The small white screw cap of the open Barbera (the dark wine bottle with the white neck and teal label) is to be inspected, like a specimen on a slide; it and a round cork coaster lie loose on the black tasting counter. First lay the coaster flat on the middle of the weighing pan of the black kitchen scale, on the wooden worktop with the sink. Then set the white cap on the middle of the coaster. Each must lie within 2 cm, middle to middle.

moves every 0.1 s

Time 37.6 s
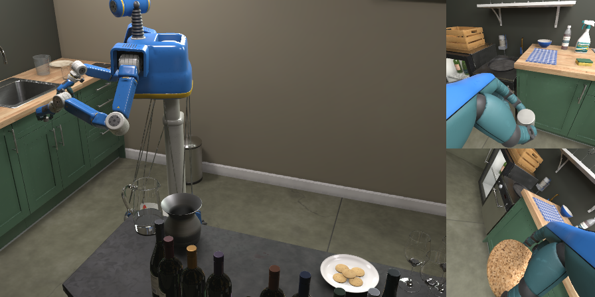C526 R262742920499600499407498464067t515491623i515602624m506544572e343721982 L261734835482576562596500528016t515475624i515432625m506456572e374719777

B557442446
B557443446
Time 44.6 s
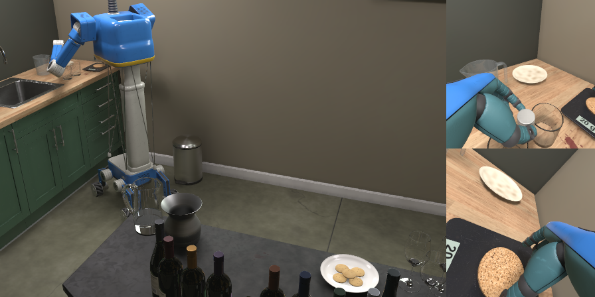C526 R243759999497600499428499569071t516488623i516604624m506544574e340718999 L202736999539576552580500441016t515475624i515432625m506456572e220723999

R531461485492507509500 L528503548500503501500
R539468480491508511500e541511492 L528503548500503500500
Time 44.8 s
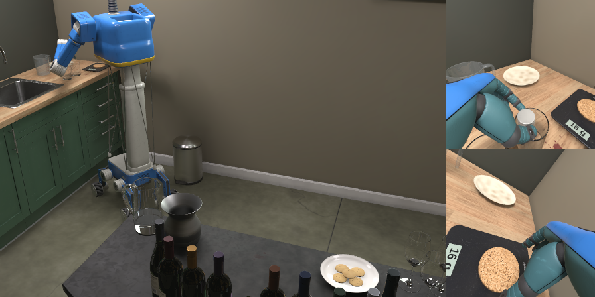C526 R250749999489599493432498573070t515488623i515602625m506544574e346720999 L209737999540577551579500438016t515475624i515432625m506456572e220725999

R542474478490509512500 L527503547500504500500
R541479478490509513500 L526504547500504501500
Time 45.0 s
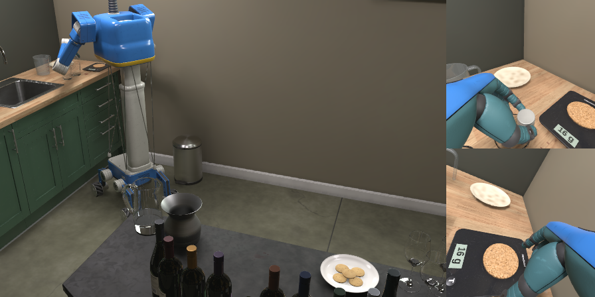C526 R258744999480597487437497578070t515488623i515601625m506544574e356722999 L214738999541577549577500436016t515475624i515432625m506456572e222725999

R540482478490510513500 L525504547500504501500
R541483477490510512500 L525505547500504500500
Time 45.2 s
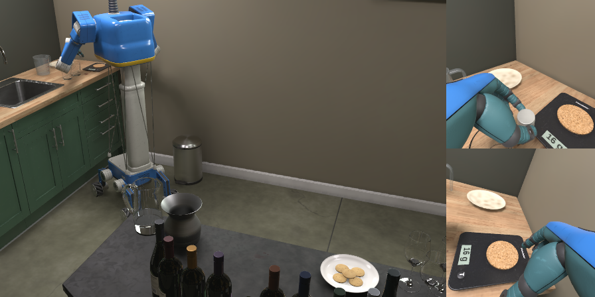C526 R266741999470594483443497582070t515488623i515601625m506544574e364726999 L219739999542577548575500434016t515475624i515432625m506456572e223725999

R543482475490509511500 L525505547500504500500
R543481475491508511500 L526506547501503500500
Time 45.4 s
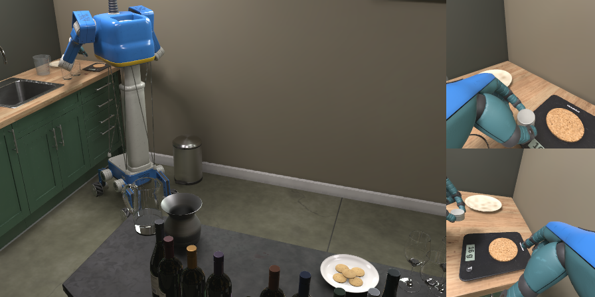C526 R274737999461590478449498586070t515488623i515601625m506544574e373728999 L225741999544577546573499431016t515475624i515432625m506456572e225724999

R542480475492507510500 L525508545501503500500
R533484480495505507500 L526513544e508484541
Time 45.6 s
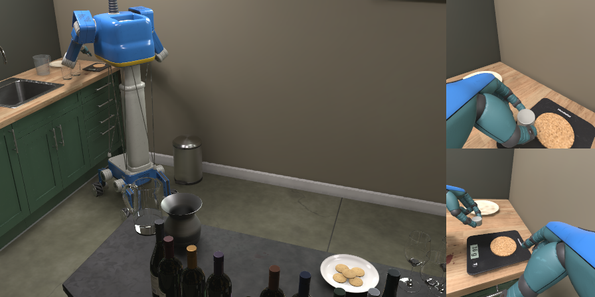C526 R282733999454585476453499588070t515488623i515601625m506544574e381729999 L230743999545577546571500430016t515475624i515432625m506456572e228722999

R517492489 L525518542500502500500e501477539
R503498496499500500500 L519524535e502479533
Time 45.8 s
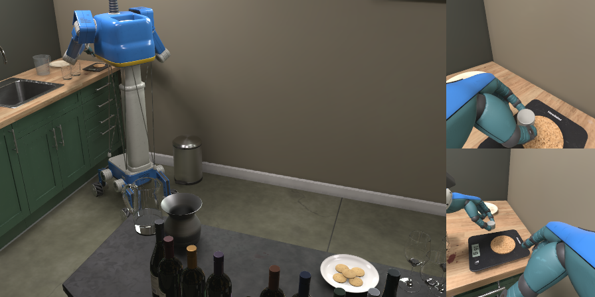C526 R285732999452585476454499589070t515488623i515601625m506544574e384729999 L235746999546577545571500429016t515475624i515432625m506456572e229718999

L511529523e509489524
L506525512
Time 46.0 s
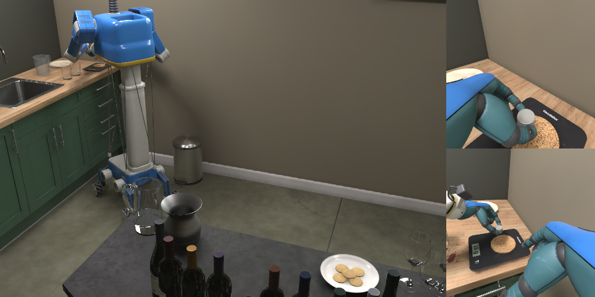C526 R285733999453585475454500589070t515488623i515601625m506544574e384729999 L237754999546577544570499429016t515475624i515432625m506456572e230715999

L503512502
L501501498501500501500
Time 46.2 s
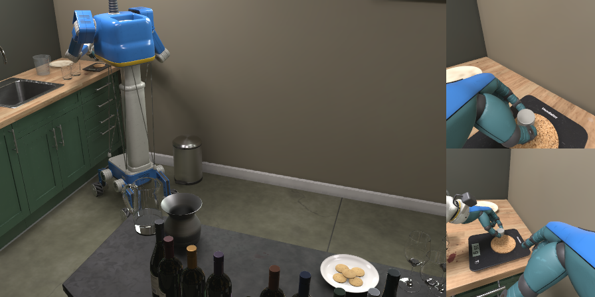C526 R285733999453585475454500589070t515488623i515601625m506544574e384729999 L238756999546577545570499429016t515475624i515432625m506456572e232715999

hold
hold
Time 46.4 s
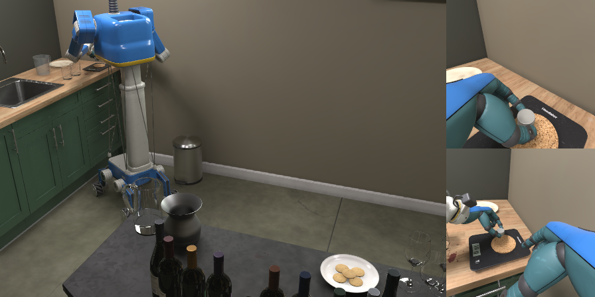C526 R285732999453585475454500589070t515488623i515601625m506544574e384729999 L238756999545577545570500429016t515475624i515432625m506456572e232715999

hold
hold
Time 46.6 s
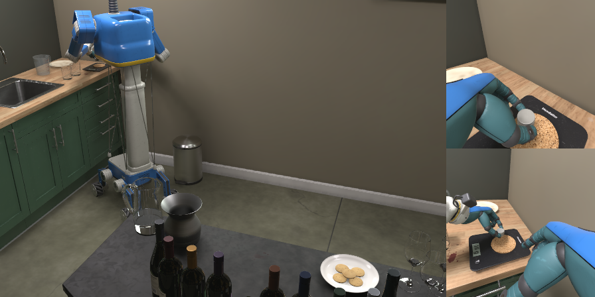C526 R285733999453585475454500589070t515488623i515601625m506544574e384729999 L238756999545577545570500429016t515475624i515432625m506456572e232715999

R499499499 L498498498
hold
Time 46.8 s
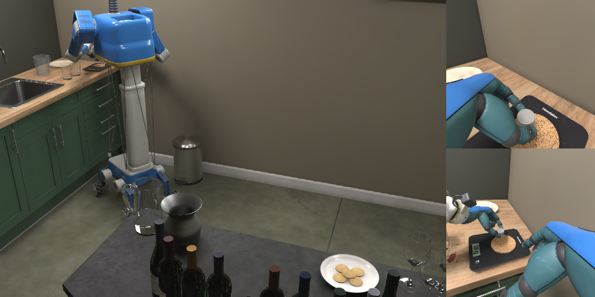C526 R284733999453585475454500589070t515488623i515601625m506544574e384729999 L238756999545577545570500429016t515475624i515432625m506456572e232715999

R499498498
hold
hold
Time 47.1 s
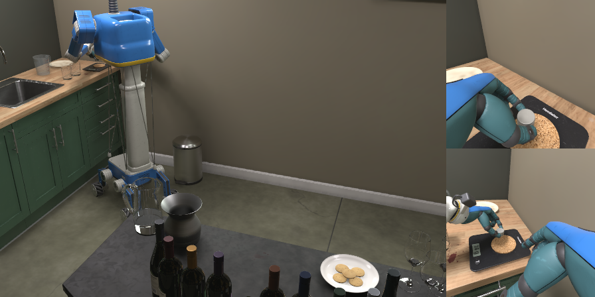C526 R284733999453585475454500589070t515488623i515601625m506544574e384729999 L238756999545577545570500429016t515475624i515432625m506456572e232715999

L504507502
L507515504
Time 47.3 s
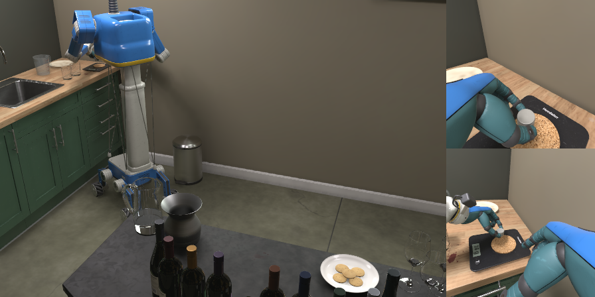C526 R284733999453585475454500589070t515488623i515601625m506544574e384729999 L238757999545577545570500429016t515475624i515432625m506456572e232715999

L509519505
L506516503
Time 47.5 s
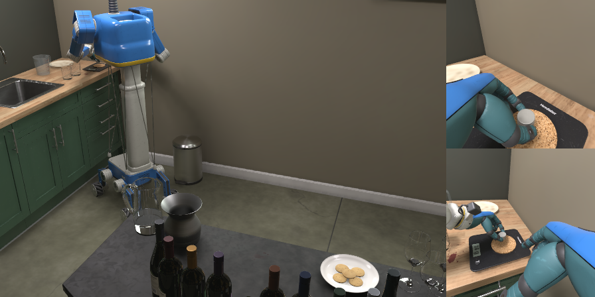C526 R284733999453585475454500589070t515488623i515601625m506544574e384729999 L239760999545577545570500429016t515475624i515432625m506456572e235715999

L504513501
L501510499
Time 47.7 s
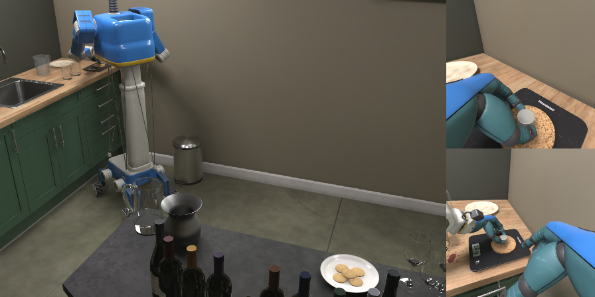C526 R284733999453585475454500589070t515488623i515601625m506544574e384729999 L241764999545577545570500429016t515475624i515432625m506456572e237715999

L500508499
L500506499
